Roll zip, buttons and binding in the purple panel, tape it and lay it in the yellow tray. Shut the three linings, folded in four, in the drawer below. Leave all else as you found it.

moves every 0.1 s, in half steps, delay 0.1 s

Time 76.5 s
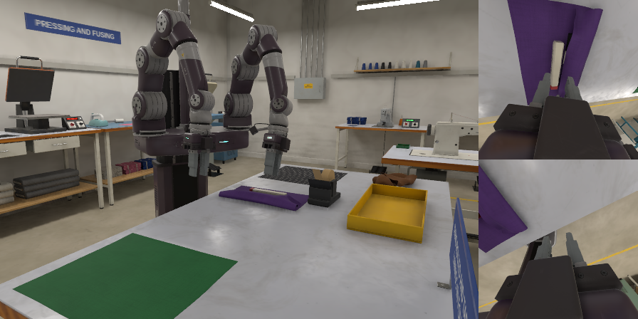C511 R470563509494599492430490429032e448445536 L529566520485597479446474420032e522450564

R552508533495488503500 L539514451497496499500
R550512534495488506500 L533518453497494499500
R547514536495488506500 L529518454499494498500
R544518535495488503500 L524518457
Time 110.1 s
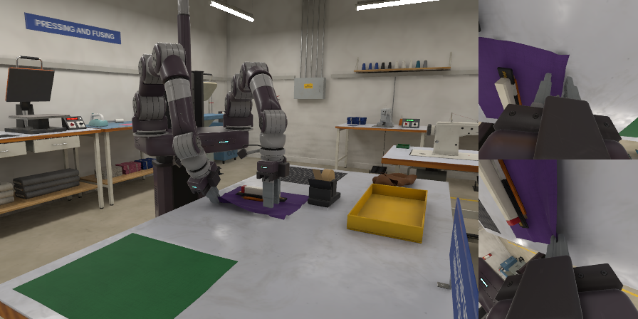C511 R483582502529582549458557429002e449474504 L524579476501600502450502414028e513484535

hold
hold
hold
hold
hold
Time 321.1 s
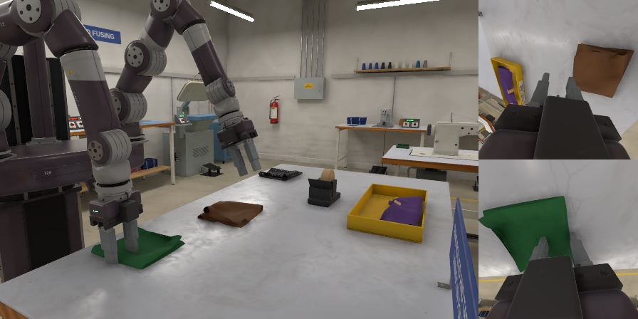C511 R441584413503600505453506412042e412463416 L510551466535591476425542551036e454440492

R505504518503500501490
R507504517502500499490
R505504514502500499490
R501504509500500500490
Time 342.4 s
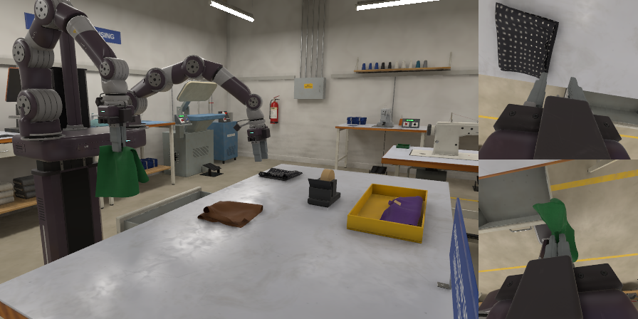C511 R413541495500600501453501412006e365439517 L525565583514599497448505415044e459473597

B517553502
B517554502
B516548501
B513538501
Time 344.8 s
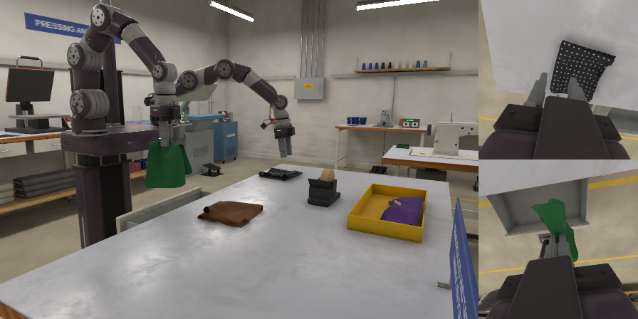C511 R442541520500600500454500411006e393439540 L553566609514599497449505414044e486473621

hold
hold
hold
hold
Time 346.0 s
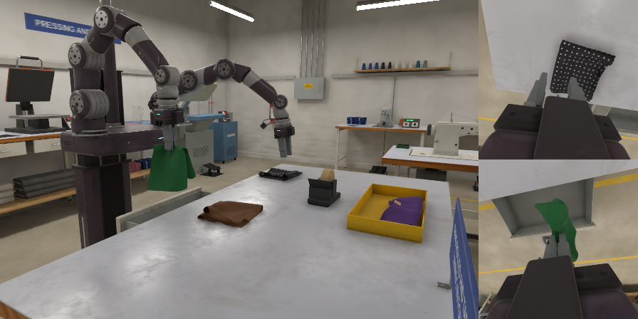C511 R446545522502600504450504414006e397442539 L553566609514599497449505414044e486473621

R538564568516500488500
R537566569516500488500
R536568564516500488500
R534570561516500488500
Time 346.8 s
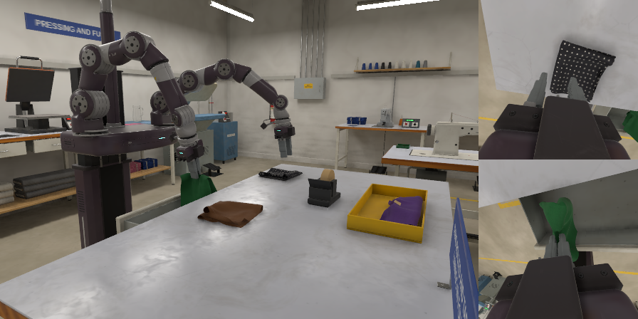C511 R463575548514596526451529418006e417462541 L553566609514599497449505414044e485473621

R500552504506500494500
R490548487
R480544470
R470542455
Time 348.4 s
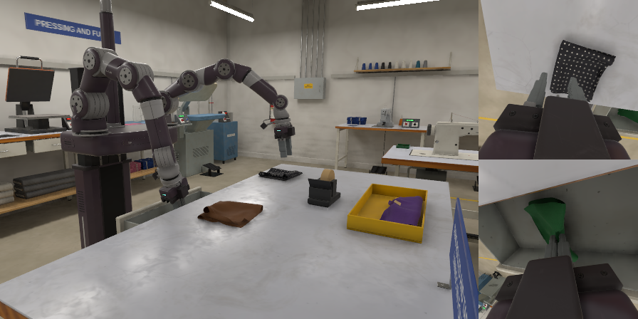C511 R451604528517595527451532419006e417486524 L553566609514599497449504414044e486473621

R463534431482512513500
R464528433480514517500
R465520437479514515500
R466512443479510512500
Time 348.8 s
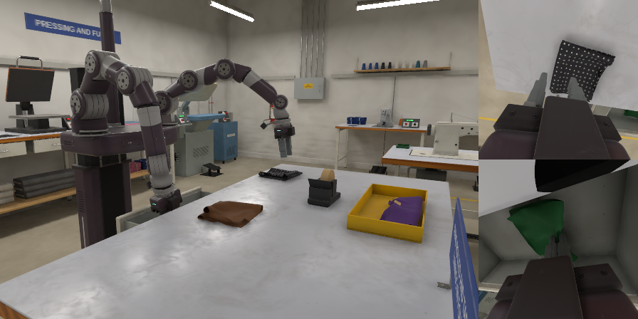C511 R444612514509598516442518421006e419489517 L553566609514599497449505414044e485473621

R467506450483506510500
R476502463488502507500
R487500482
hold
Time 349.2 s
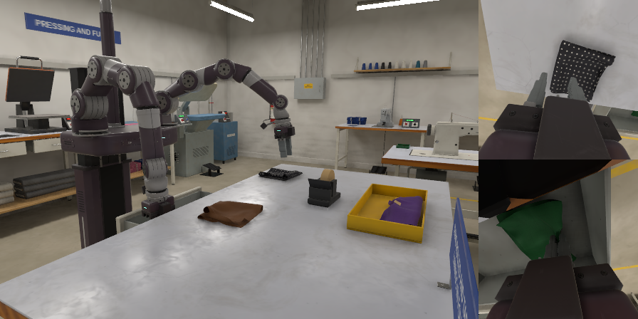C511 R438614503503600504437505422006e422489511 L553566609514599497449505414044e485473621

R497498502498500501500
hold
hold
hold
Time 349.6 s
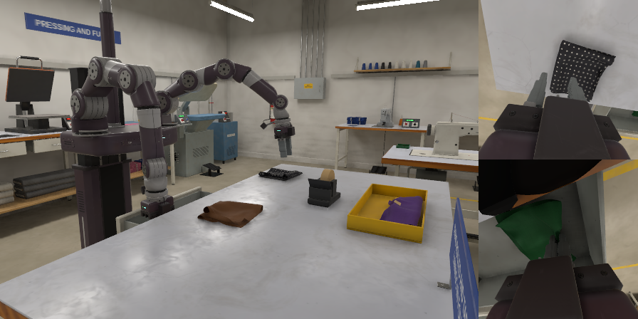C511 R437614503502600503437503422006e423488510 L553566609514599497449505414044e485473621

R498500501500500500508
R499502503500500500516
R501500506
R501492506
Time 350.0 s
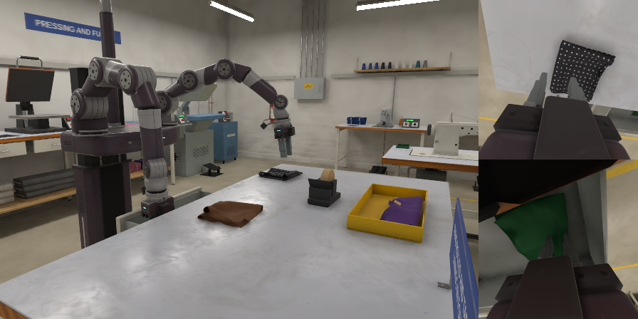C511 R438614503502600503437503422022e423489511 L553566609514599497449505414044e485473621

R500466504500496500500
R499442503498492501500
R503428505498492501500
R506424510498490501500
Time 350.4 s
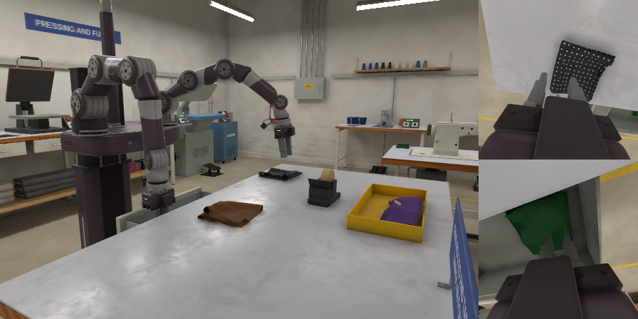C511 R438605504501600502440502420022e423482512 L553566609514599497449505414044e485473621

R511422514498490501500
R514422515498490501500
R513428513499490503500
R512438512499492503500
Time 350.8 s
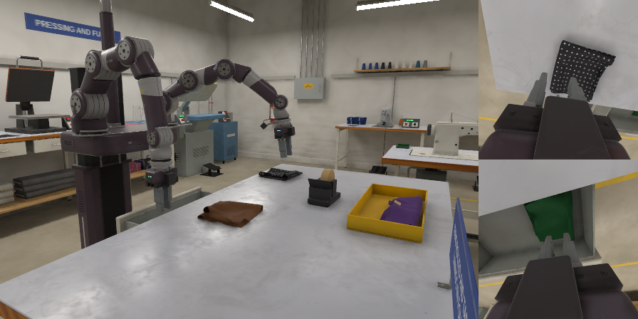C511 R441589507501600500446501416022e420467518 L553566609514599497449505414044e486473621

R505462509
R499486503500498500500
hold
hold
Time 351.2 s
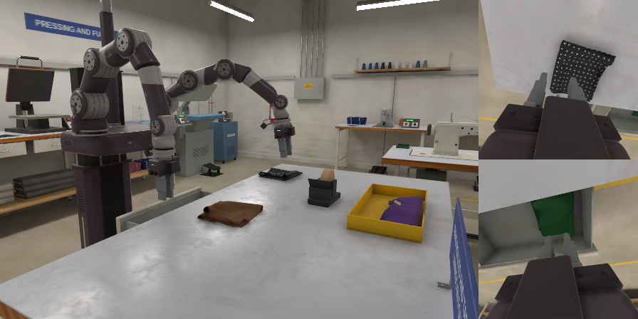C511 R442582509500600500449500414022e418461522 L553566609514599497449504414044e486473621

R517476494499498498522
R539452488498496497500
R555448486497496495500
R562460484497496495500
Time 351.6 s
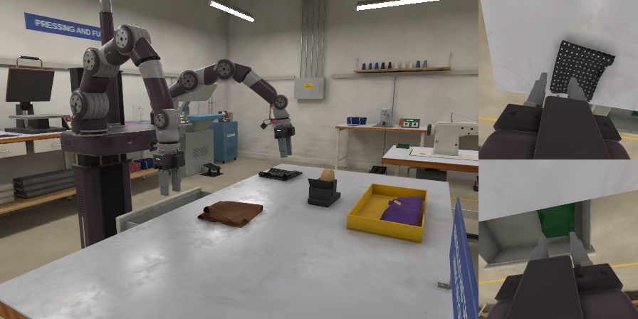C511 R448576507502600499450500413044e417458524 L553566609514599497449505414044e485473621

R573472477499494494500
R582482474499494494500
R588490473497494495500
R588494473496494493500
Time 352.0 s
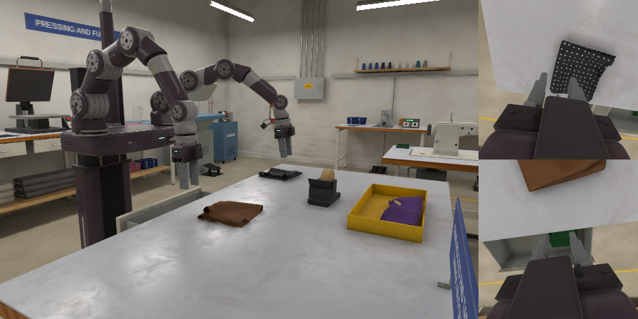C511 R465570502506600497454500411044e420459524 L553566609514599497449505414044e485473621

R587494474498494492500
R585494475498494492500
R583496476496496493500
R579496476496496493500
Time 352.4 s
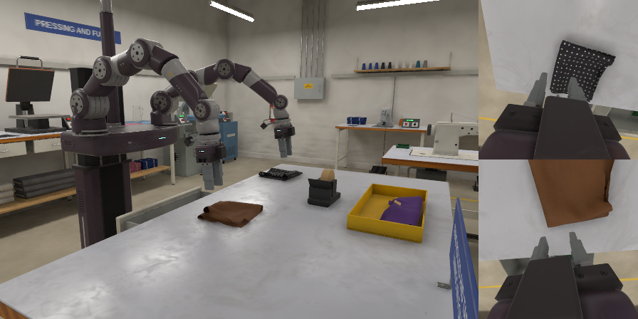C511 R485569496510599496458500409044e428469522 L553566609514599497449505414044e485473621

R573496477498494492500
R563496481498496492500
R537496487497498495500
R511498496
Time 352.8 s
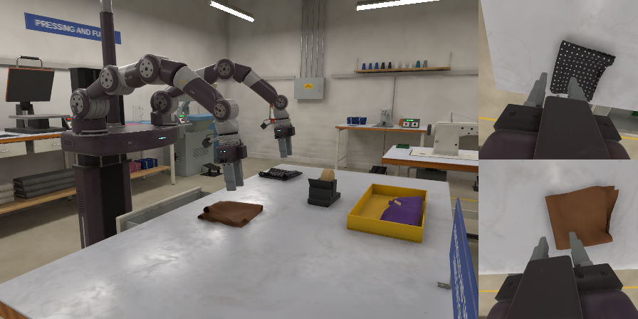C511 R500568492513599494461500408044e434480521 L553566609514599497449505414044e485473621

hold
hold
hold
hold
R502528492496500505504
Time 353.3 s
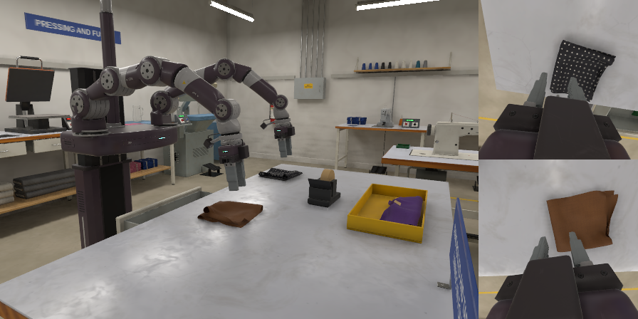C511 R501568492514599494461500408044e435482521 L553566609514599497449504414044e485473621

R506556487493500511500
R505560490493500509500
R503550493
R501536497
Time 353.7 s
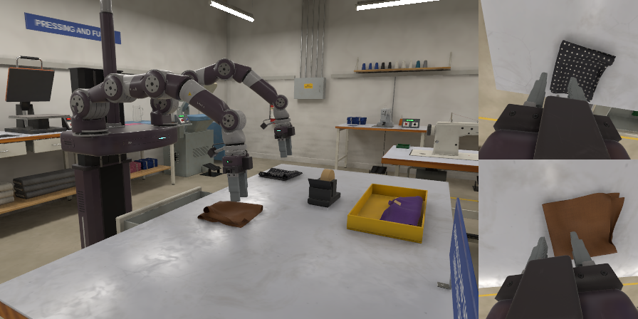C511 R502578490509599490461494408048e438493520 L553566609514599497449505414044e485473621

R497526499
R497514499
hold
hold
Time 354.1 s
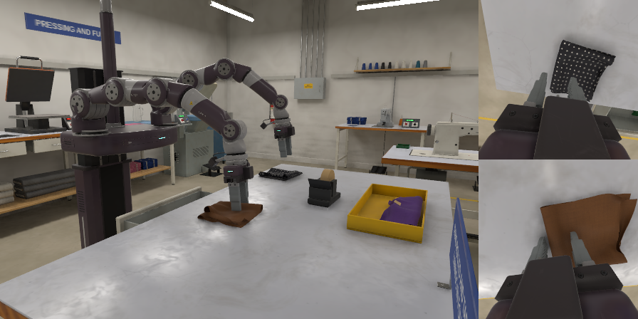C511 R503583490509599490461494408048e439498520 L553566609514599497449505414044e485472621

hold
R493506492
R492506486498500501484
R488506479
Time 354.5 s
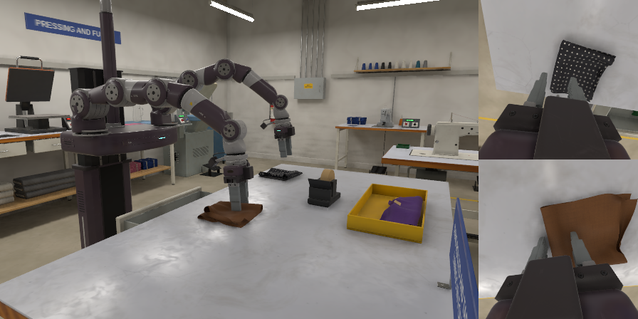C511 R503583490509599490461494408049e439498520 L553566609514599497449504414044e486473621

R488506479500500500478
R487506482
R488506484500500500491
R491506489500500500492
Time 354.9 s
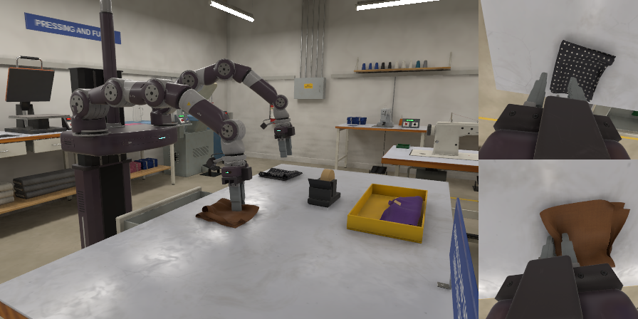C511 R501583486509599490461494408017e438498518 L553566609514599497449504414044e485473621

R492508495500500500494
R493508500500500500494
R493508500500500500494
R495508499500500500494
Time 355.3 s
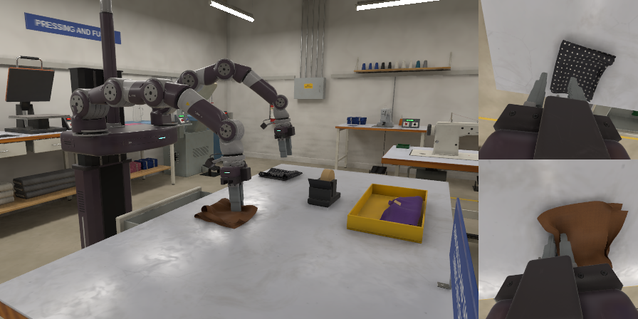C511 R501583484509599489461494408011e438498517 L553566609514599497449504414044e486473621

R495508499501500502495
hold
hold
hold
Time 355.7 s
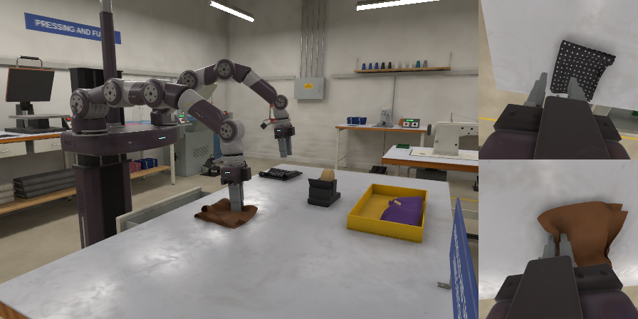C511 R501583484509599489461494408011e438499517 L553566609514599497449504414044e485473621

R494488501500502496500
R494468501499504494500
R496452500499504491500
R497444502499504491500
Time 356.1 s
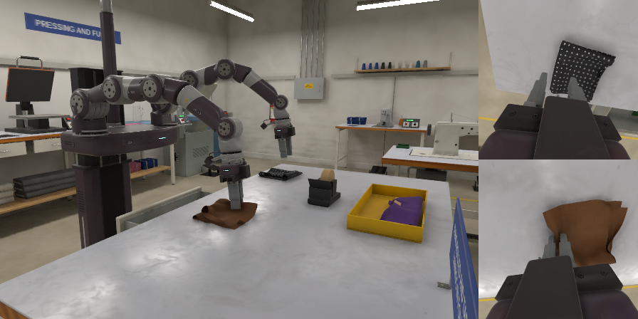C511 R501580484511599489460494409010e437494517 L553566609514599497449504414044e485473621

R496440505499504491500
R496440505499504491500
R492440507498504492500
R489442509498504492500
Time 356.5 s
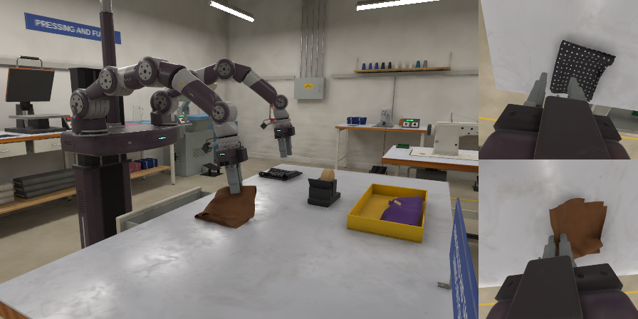C511 R500568485518598487457496410010e434481519 L553566609514599497449504414044e485473621

R487444513499504491500
R485450514500504493500
R485454514500504496500
R487458513
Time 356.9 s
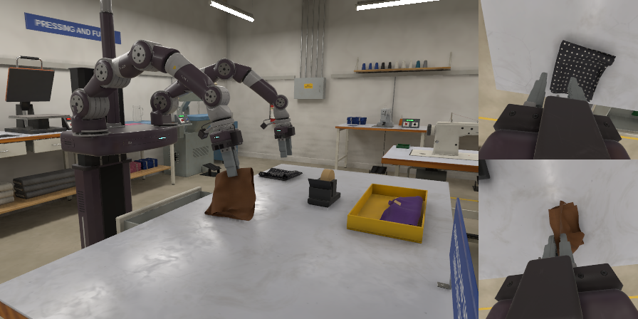C511 R498556487524596485454498411010e428469522 L553566609514599497449504414044e485473621

R491474508499500498500
hold
hold
hold
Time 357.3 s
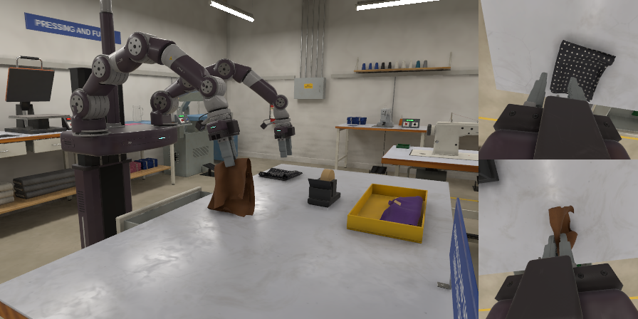C511 R497550489525595485453498412010e426464524 L553566609514599497449504414044e485473621

hold
hold
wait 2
R479498520
R459498541501502502500
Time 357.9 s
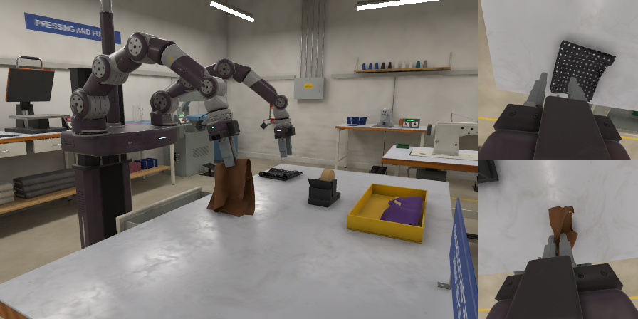C511 R496551490525596485453498412010e426464524 L553566609514599497449505414044e485473621

R450494549499502505500
R448496552497502511500
R446498554498502513500
R442498556497504514500
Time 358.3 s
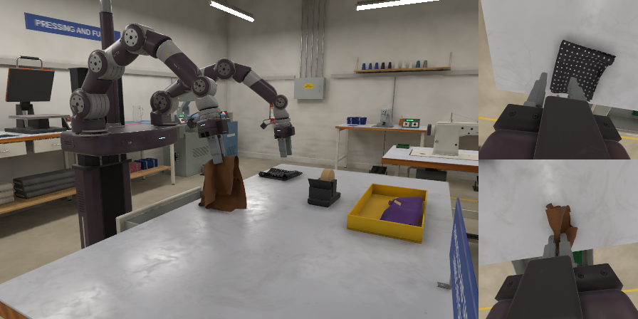C511 R486550501521596483452495412010e421456530 L553566609514599497449504414044e485473621

R440498559497504514500
R437496561498504515500
R437498561498504515500
R437502561498504515500
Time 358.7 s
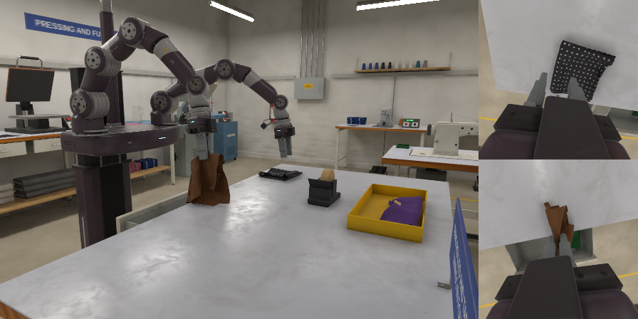C511 R473550513510597480450488414010e416450537 L553566609514599497449504414044e486473621

R442510558498504515500
R448520557497502514500
R456532552497502514500
R462540546497504514500
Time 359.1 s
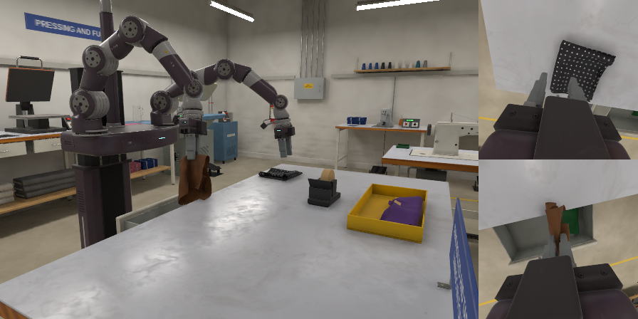C511 R462554526500597477450480416010e413448545 L553566609514599497449504414044e486473621

R468542540497504511500
R472546535496502509500
R483556522494500506500
R494566506490500503500
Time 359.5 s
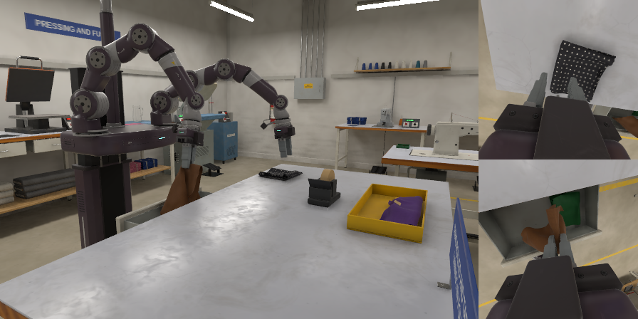C511 R456564535491596474450473418010e418452550 L553566609514599497449505414044e486473621

R500566500490500503500
R499558498492500502500
R497534499496498500500
hold
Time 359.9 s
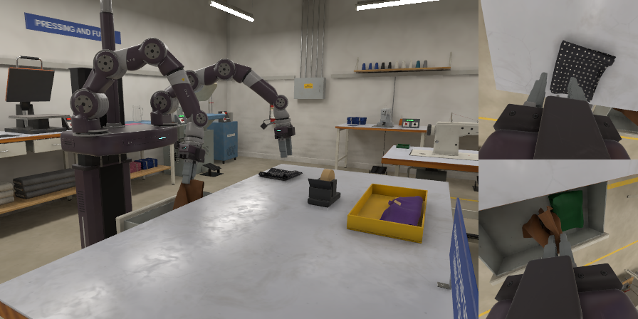C511 R456578535488594468451466420010e426463553 L553566609514599497449505414044e485473621

R497498499500500500500
hold
hold
hold
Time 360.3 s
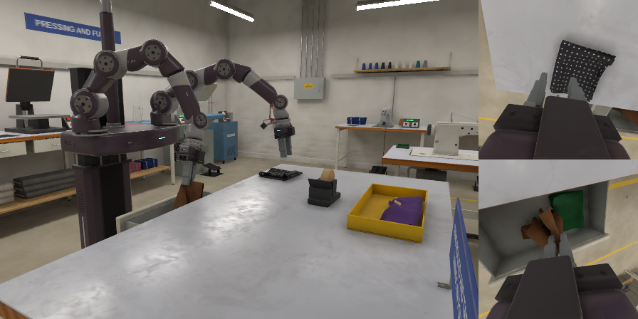C511 R456578535488594467451466419010e427465553 L553566609514599497449504414044e485473621

hold
hold
hold
hold
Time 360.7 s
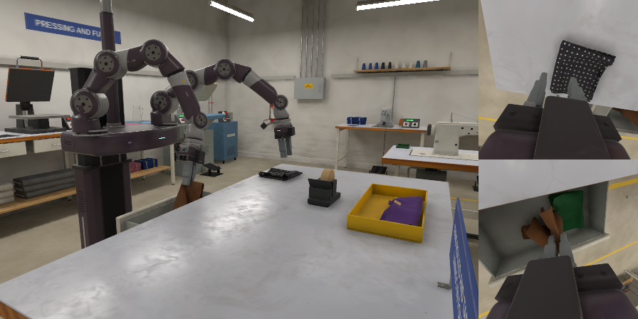C511 R456578535488594467452466419010e427464553 L553566609514599497449504414044e485473621

hold
hold
hold
hold
